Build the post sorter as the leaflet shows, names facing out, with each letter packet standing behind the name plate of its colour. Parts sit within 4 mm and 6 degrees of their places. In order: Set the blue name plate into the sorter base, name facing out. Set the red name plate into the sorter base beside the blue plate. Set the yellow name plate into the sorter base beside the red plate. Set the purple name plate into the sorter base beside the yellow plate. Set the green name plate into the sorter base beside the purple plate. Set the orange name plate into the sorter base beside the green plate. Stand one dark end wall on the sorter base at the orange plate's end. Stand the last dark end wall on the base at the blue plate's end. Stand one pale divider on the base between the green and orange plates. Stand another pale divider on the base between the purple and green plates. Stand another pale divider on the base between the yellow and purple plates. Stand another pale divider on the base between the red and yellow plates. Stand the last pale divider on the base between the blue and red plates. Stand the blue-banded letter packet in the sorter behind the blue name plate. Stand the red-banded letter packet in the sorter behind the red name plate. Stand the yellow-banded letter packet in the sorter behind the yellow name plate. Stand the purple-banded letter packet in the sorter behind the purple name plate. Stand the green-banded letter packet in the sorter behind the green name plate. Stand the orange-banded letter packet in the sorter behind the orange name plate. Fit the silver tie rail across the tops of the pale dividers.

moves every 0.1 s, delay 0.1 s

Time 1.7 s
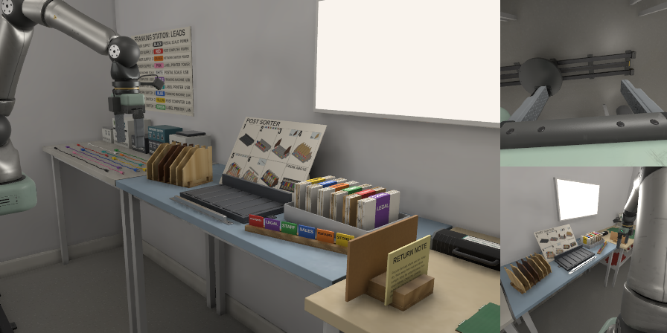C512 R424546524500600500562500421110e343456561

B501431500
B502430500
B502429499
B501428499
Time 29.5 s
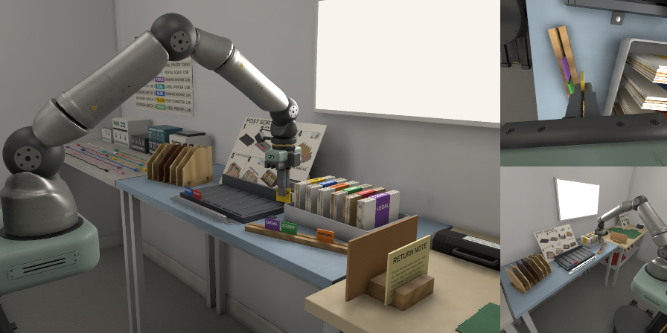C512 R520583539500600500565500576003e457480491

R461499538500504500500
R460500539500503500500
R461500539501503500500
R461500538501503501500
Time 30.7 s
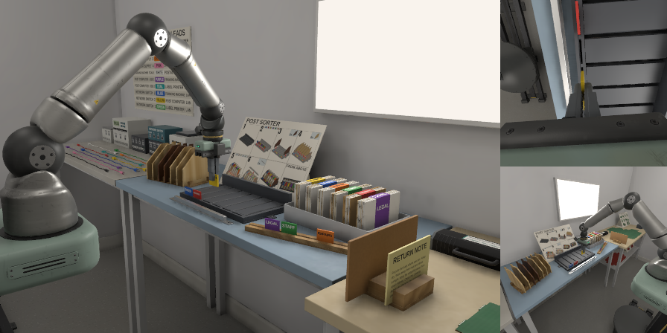C512 R468586590500600500576500565003e437478521

R489530510
R496522504501500500500
R499512501
hold
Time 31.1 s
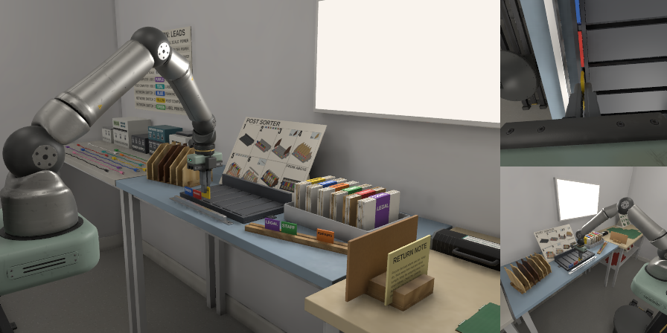C512 R462598595500600500577500564003e437484528

hold
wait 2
R500500500
R501501500
R501503501500501500500
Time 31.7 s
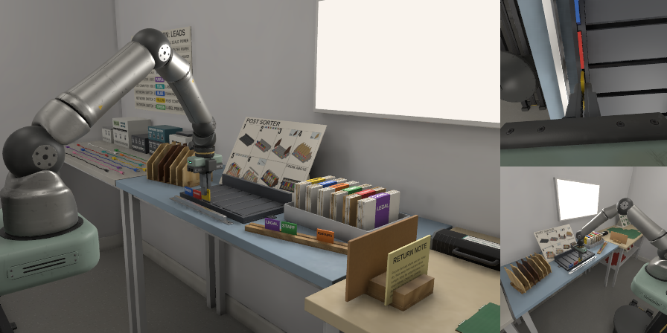C512 R462599595500600500577500564003e437485528

R500505501
R500506500
R500506499
R500506500
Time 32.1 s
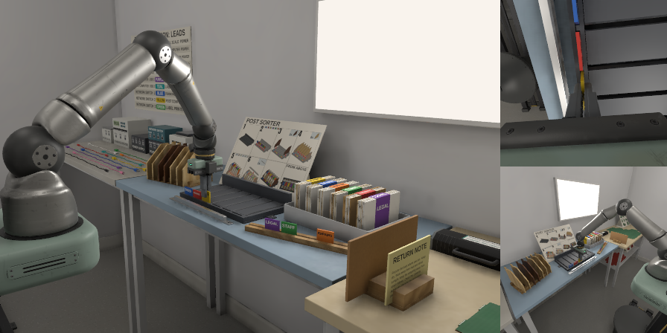C512 R463601595500600500578500563003e438486529

R500506500
R500505500
R500504500
hold
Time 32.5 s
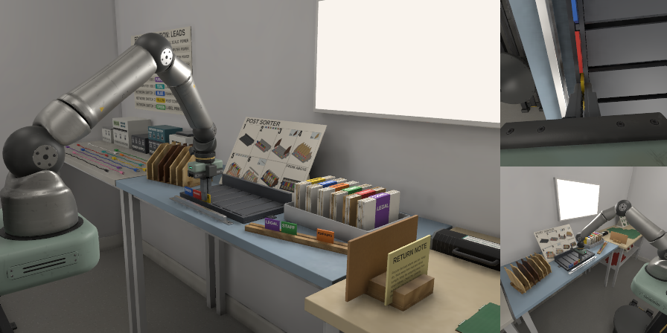C512 R463604595500600500578500563003e438487530

hold
R500501500500500500523
hold
hold
hold
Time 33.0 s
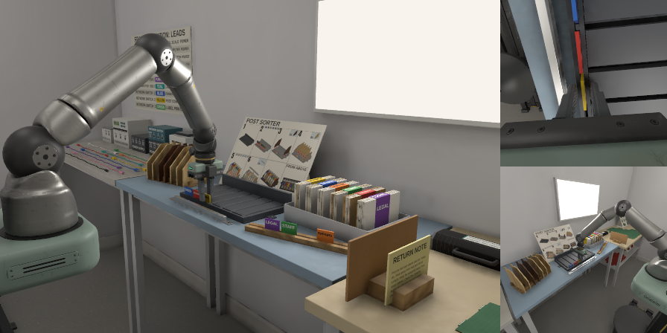C512 R463604595500600500578500563026e438488530

R500498500
R501491498
R504482495500499500500
R511480487500498500500
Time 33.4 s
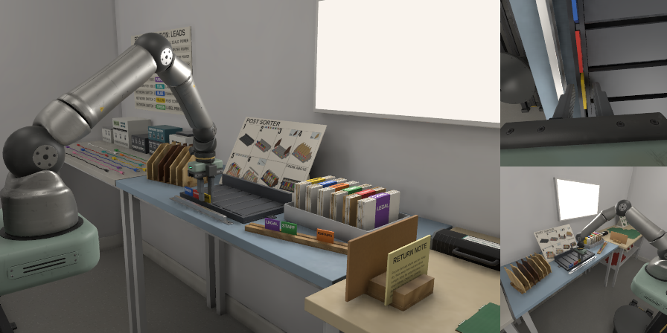C512 R463603595500600500578500563026e438487529

R518484478500497500500
R525490469500496500500
R530496462500495500500
R532500459500494500500
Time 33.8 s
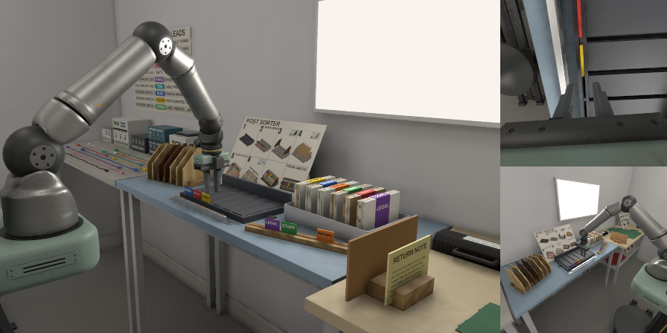C512 R470596586500600500575500567026e440481521

R533500459500494500500
R533500459499495500500
R533500459499495500500
R532500460500495500500
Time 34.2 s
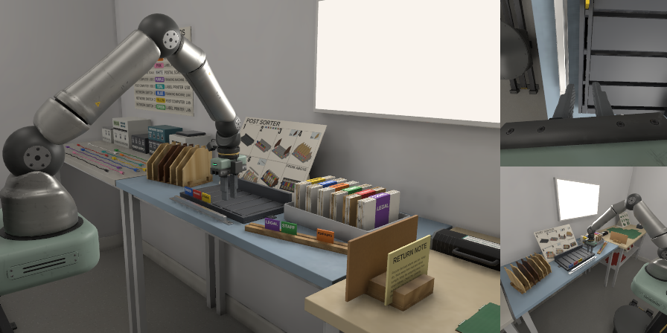C512 R485595567500600500569500573026e447478509

R533500459500495500500
R533500459500494500500
R533500459500494500500
R531500461500495500500
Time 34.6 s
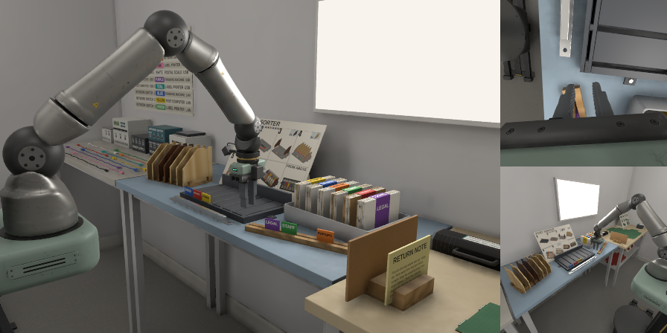C512 R500595549500600500562500578026e454478497

R529501464500496500500
R523500472499497500500
R516500481499497500500
R508500491
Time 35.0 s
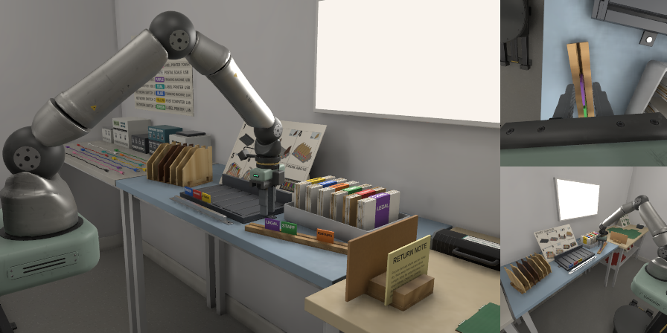C512 R512595533500600500557500582026e458480488

hold
hold
hold
hold
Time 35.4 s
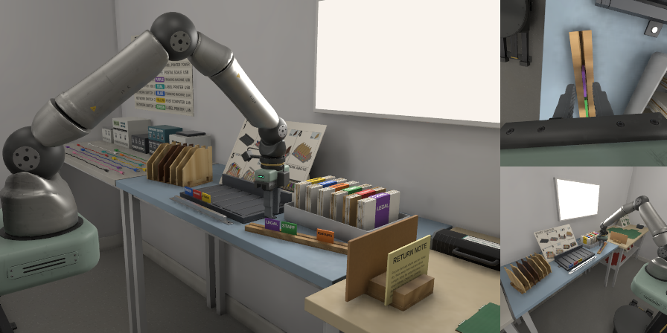C512 R514595531500600500555500583026e459481486

R500509500
R500517500500499500500
R500519500
R500516501501499499500
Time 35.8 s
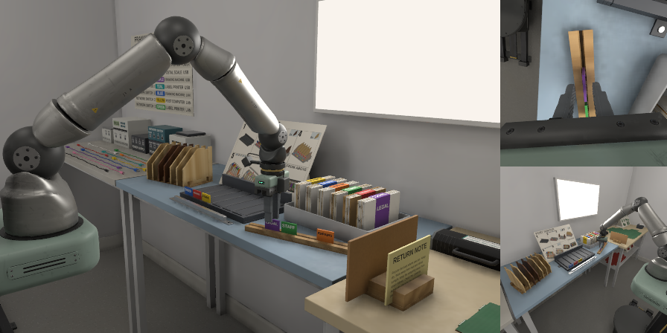C512 R514600531500600500555501584026e461483487

R500511501
R500505500500500500500
hold
hold
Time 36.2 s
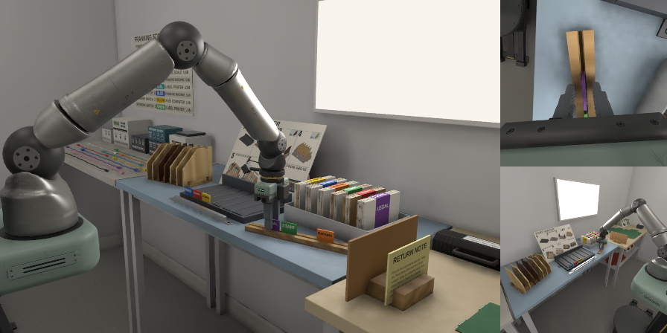C512 R514604531500600500554500584026e462485488

R500500500500500500474
hold
hold
hold
hold
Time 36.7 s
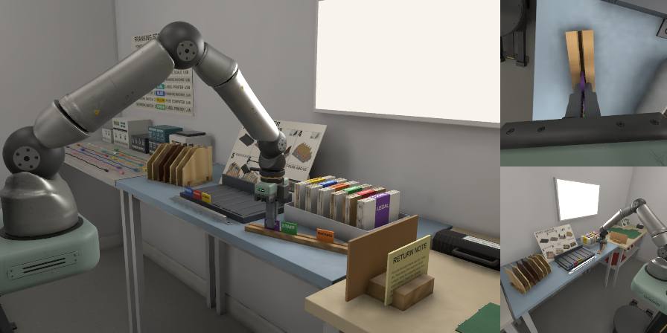C512 R514604531500600500554500584003e462486488

hold
R500490500
R498477502
R493465509500501500500
R487461516500503500500
